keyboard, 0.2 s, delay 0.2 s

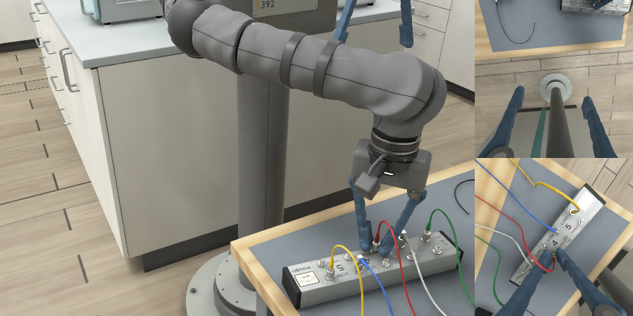R 208 491 561, 0 100 0, -91 0 42, 10. L 251 284 883, 0 100 0, -98 0 -21, 124. Camera 546, 0 52 86, 100 1 0

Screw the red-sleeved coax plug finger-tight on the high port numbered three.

R> z15
